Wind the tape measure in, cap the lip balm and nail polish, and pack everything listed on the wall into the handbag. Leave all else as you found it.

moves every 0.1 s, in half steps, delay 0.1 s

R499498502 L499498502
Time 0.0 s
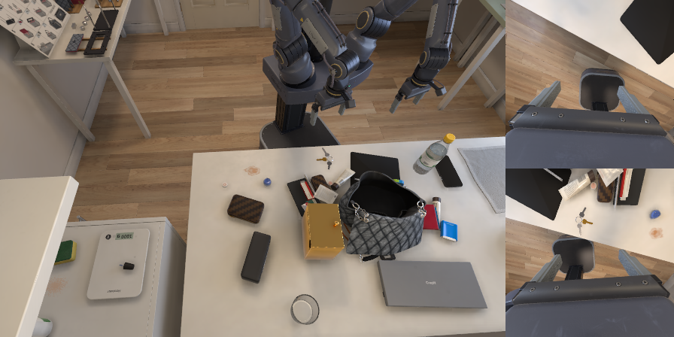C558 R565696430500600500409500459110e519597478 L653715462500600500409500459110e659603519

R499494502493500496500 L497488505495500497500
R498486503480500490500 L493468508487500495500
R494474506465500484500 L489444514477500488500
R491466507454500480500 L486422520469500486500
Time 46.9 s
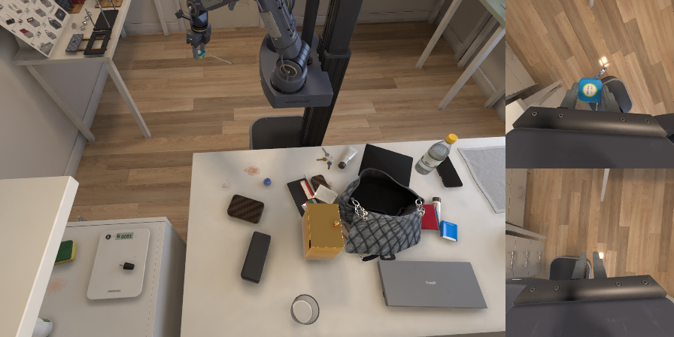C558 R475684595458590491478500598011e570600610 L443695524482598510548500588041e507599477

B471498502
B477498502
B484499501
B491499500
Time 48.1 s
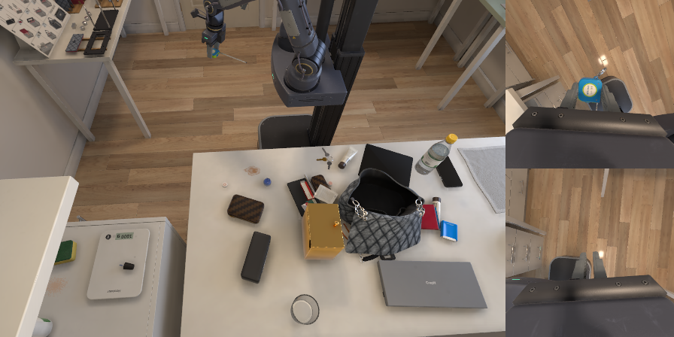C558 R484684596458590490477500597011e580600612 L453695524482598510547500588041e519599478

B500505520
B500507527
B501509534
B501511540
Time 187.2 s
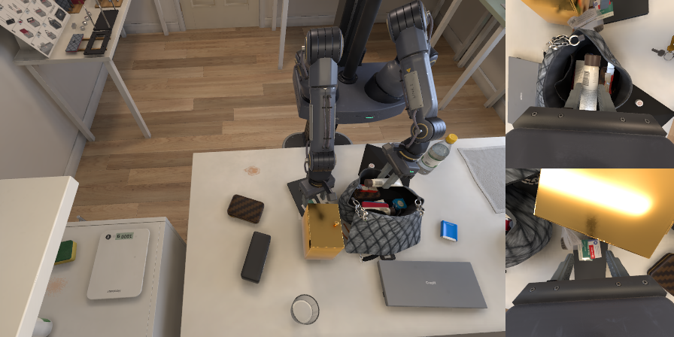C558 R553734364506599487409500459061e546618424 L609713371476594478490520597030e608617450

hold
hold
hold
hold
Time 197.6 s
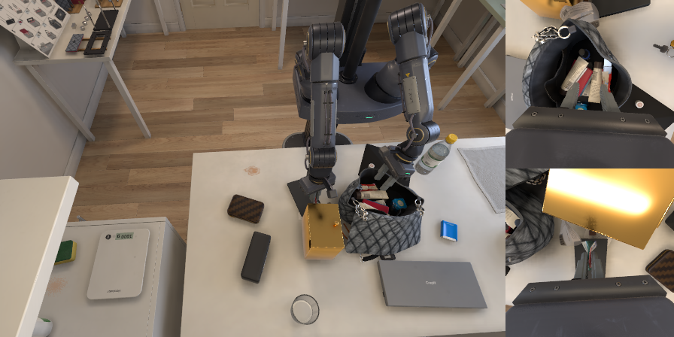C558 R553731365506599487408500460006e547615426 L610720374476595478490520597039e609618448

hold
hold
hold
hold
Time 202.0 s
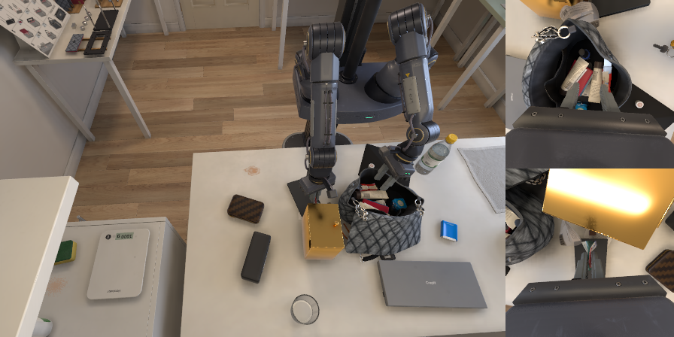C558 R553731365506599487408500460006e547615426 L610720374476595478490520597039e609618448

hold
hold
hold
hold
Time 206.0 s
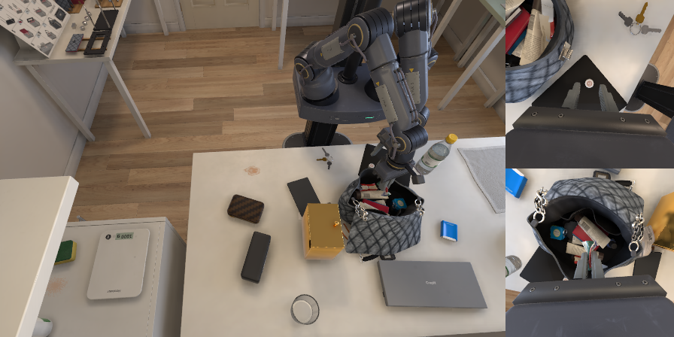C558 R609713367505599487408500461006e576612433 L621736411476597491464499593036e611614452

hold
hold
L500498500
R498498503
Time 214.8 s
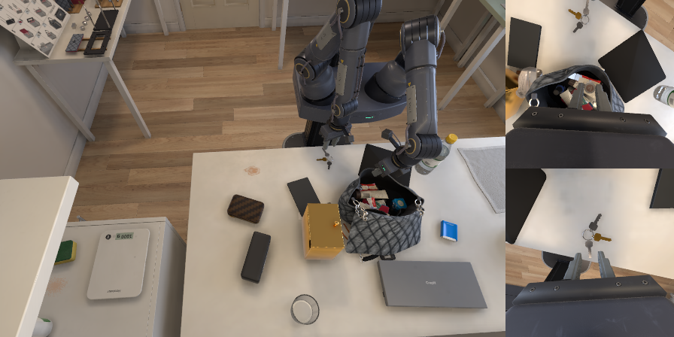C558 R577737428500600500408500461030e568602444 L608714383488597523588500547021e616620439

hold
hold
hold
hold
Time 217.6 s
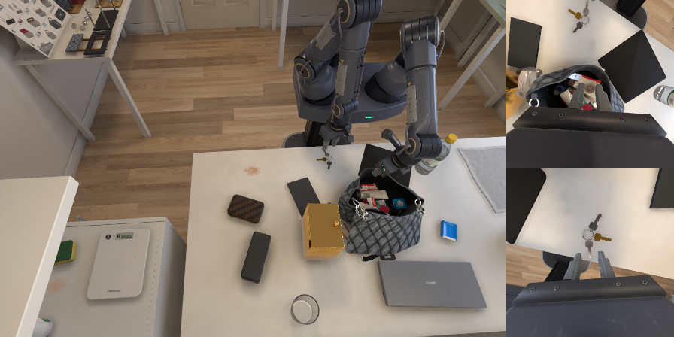C558 R577737428500600500408500461030e568602444 L608714383488597523588500547021e616620439

hold
hold
hold
R501520503 L502524501
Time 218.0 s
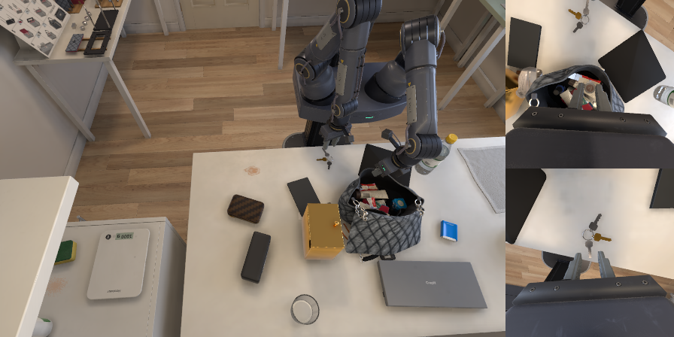C558 R577737428500600500408500461030e568602444 L608714383488597523588500547021e616620439

R501540503 L502550501
R501550503 L502570501
R501546503500498500500 L501576503
R501540503 L508578507
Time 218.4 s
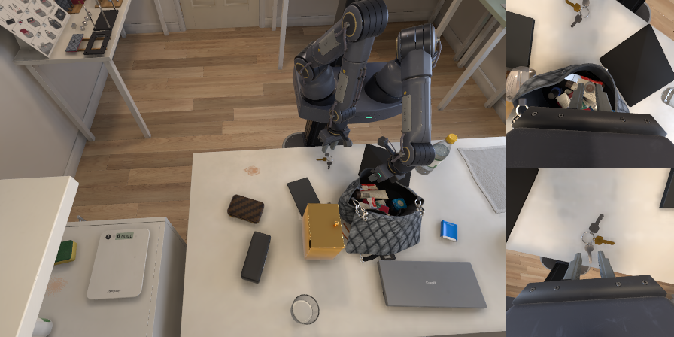C558 R577746428500600500408500461030e574610435 L608728383488597523588500547021e614627434

R501530503 L512572507
R501518503 L510558506
R502510501500500500497 L505542503500500500509
L503520502
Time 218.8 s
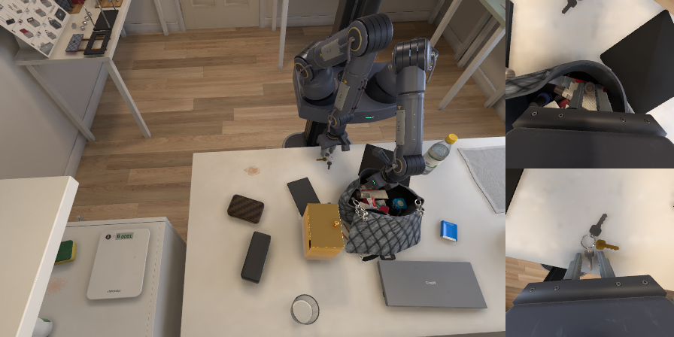C558 R577751428500600500408500460030e576614430 L610740384488597523588500547021e613633430

R499500502 L501506503
hold
R499500502500500500497 L499500502
hold
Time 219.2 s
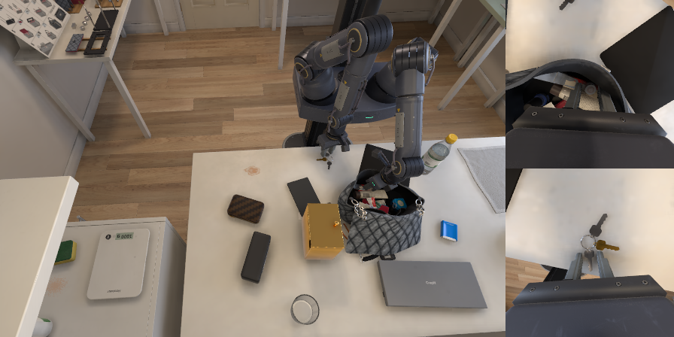C558 R577751428500600500408500460024e576614430 L610741384488597523588500547030e613633430

R500500500500500500497
hold
R501500503499500502497
hold
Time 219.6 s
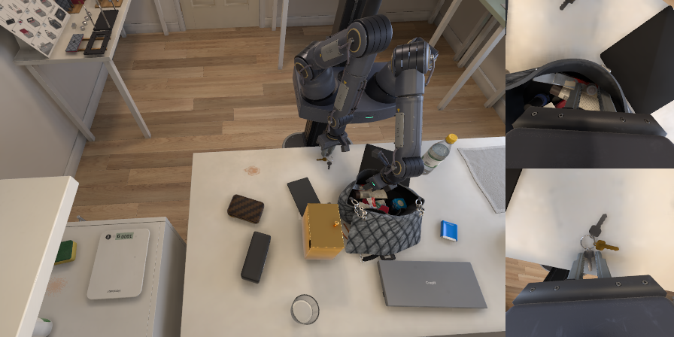C558 R577751428500600500408500461018e577614430 L610741384488597523589500547030e613633430

R501500503500500500497
hold
R501498503 L499496502
R501482503 L499476502
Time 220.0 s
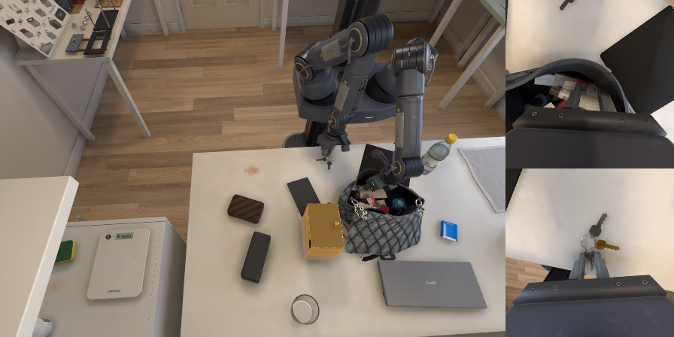C558 R577751428500600500408500461017e577614430 L610741384488597523588500547030e613633430

R502464501 L501450503
R502444501 L501422503
R501432503 L502408501
R501424503 L499418502
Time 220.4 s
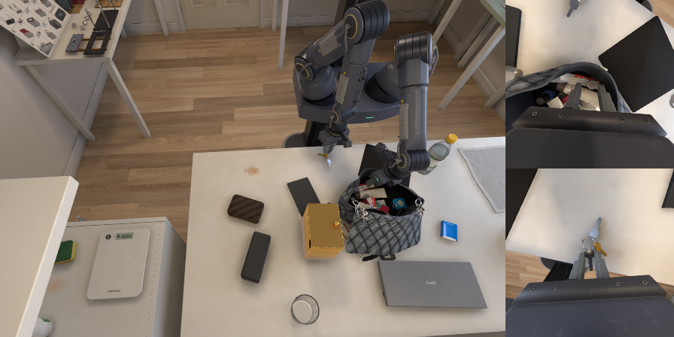C558 R577741428500600500408500460017e571605440 L610727384488597523588500547030e614626435

R499424502 L501442503
R500436500 L501472503
R502452501
R502472501
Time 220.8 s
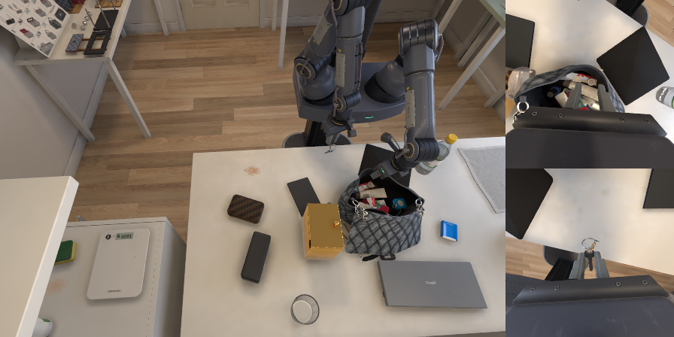C558 R577728429500600500408500461017e562597454 L610720384488597523588500547030e615622438

hold
hold
hold
hold
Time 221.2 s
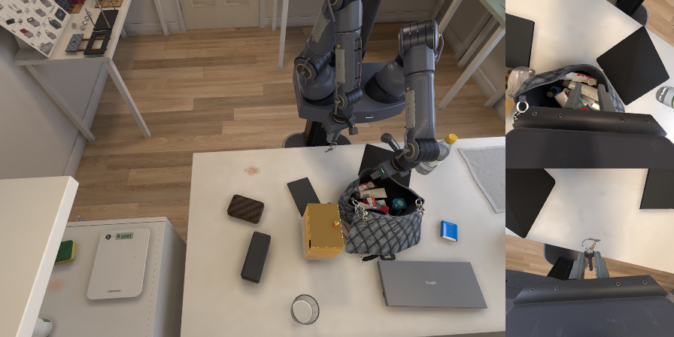C558 R577726428500600500408500461017e561596456 L610720384488597523588500547030e615622437

hold
hold
hold
R508474491 L509480496498490499538
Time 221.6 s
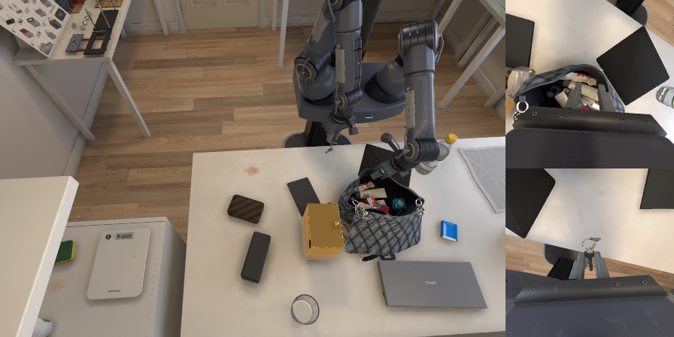C558 R577727428500600500408500461017e561596456 L610720384488597523588500547030e615622437

R517450475 L522462487497478498500
R537434450 L546458474495456497500
R551432426 L568468459494434494500
R562430411 L585478448494420494500
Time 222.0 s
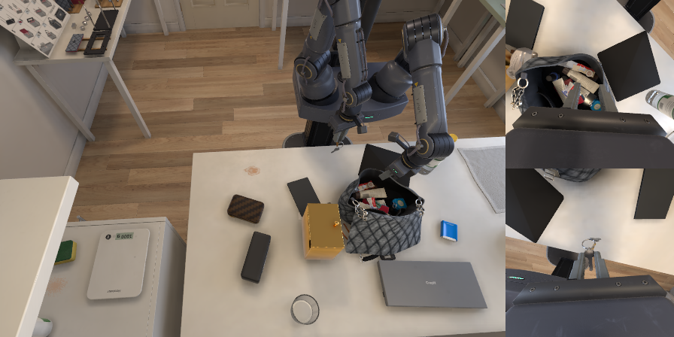C558 R583714418500600500408500460017e558594460 L619713378485598516570499571049e618619438

R564434408 L588482446494414494500
R565446406 L589490448495414492500
R569458399 L590496447497412489500
R570478398 L590502447500414488500
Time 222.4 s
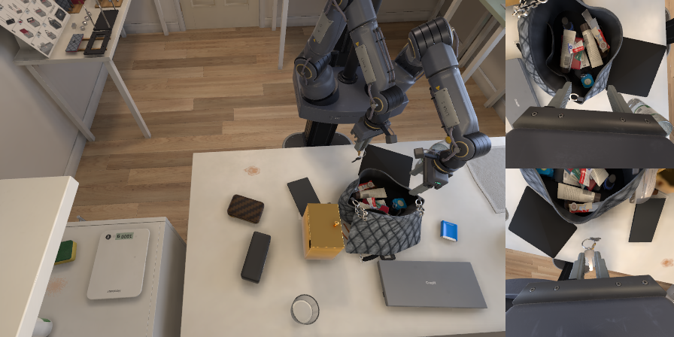C558 R597703397499600501408500461017e566598452 L637710366485599503514500599068e622622433

R566492402498502499500e565544438 L587502447499416490500
R554496421 L588510446501414491500
R537496445 L587524447502414489500
R519498472 L585550451503416490500
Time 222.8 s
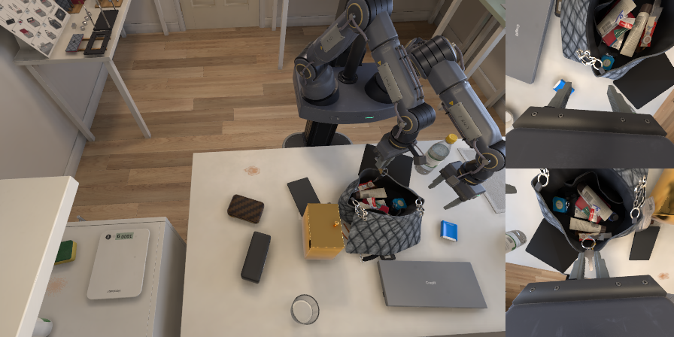C558 R608702380499600501408500461017e576606442 L656713354493600496454500589068e626632423

L580572452504420493500
L576586455506424494500
L568584459505434496500
L553570469505448496500
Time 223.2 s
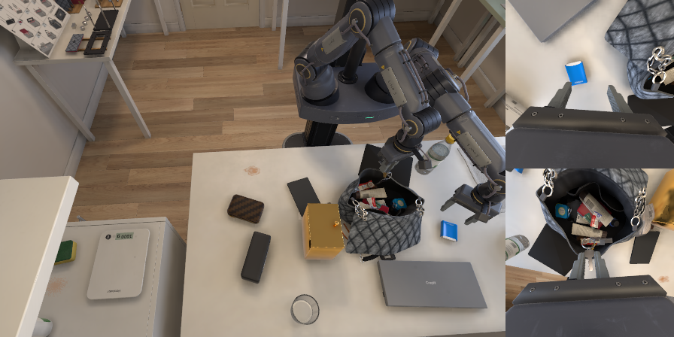C558 R609702379500600500408500461017e577606441 L672730344499600499415500552068e635650411

L536548479502464497500
L515522490501482498500
hold
hold
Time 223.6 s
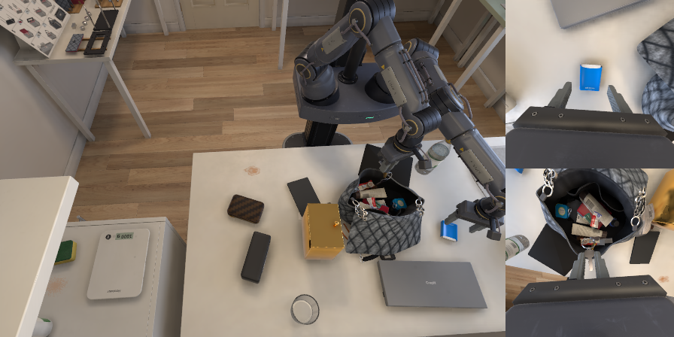C558 R609702379500600500408500461017e577606441 L677736341500600500407500537068e641658408

L499498502497500501500
L499498502
hold
hold
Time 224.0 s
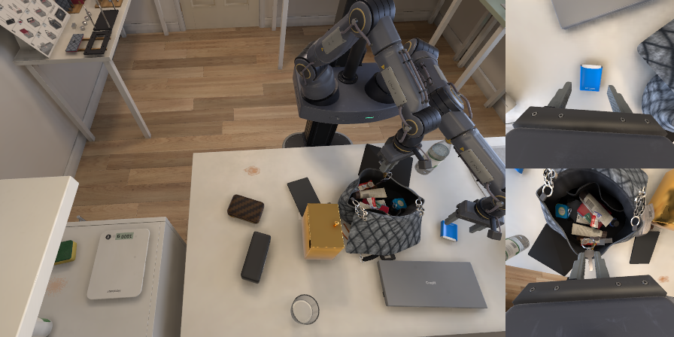C558 R609702379500600500408500461017e577606441 L676736341500600499407500537068e640657408

hold
L499496502
hold
hold
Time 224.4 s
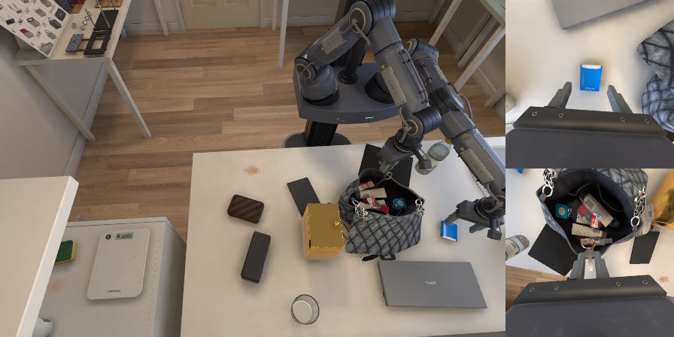C558 R609702379500600500408500461017e577606441 L676736341500600499407500537068e640657408

R497498501
hold
hold
hold
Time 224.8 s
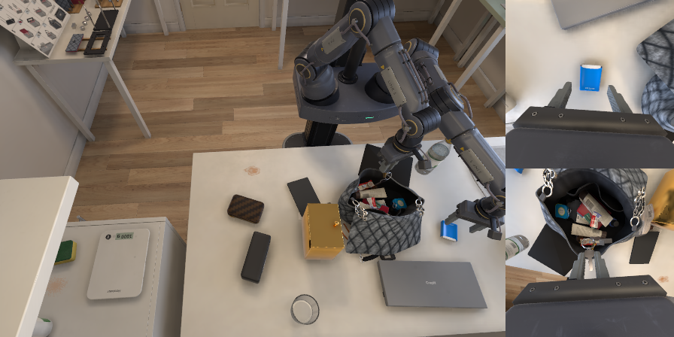C558 R609702379500600500408500461017e577606441 L676736341500600499407500537068e640657408

hold
hold
hold
hold
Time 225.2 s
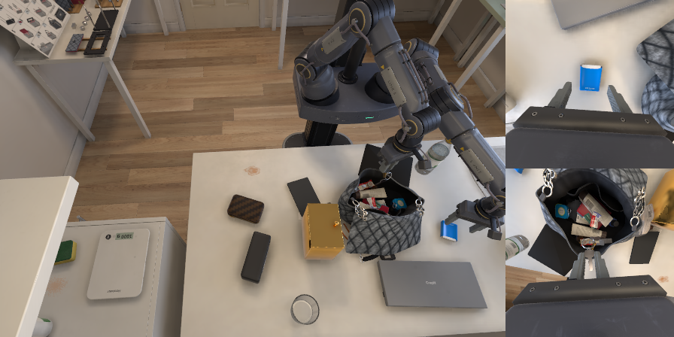C558 R609702379500600500408500461017e577606441 L676736341500600499407500537068e640657408

hold
hold
hold
hold
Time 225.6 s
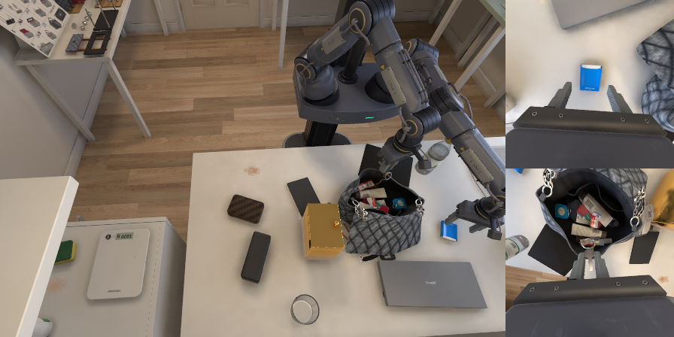C558 R609702379500600500408500461017e577606441 L676736341500600499407500537068e640657408

hold
hold
hold
hold
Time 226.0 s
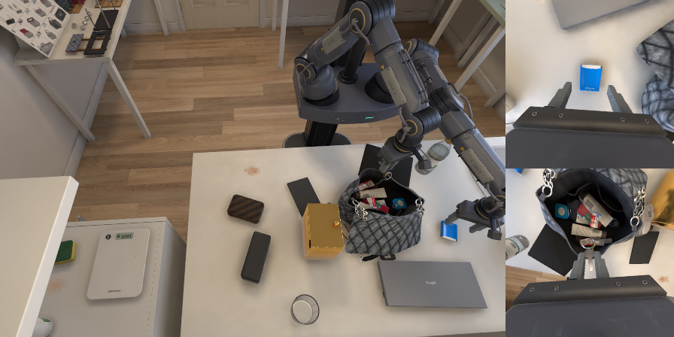C558 R609702379500600500408500461017e577606441 L676736341500600499407500537068e640657408

hold
hold
hold
hold
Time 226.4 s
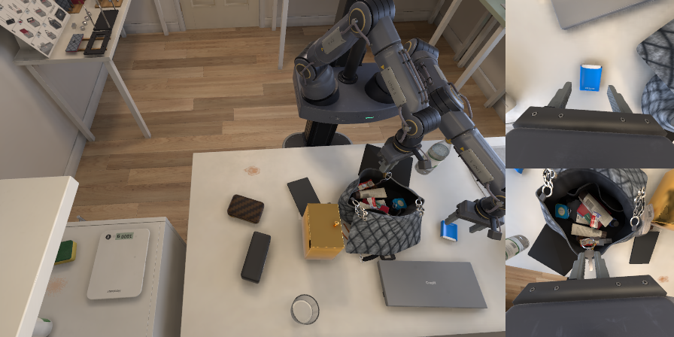C558 R609702379500600500408500461017e577606441 L676736341500600499407500537068e640657408

hold
hold
hold
hold
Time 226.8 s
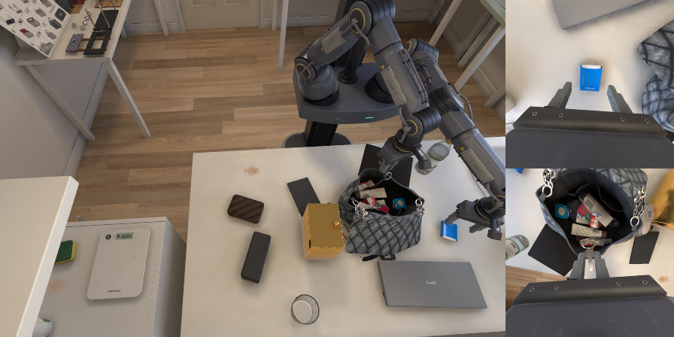C558 R609702379500600500408500461017e577606441 L676736341500600499407500537068e640657408

hold
hold
hold
hold
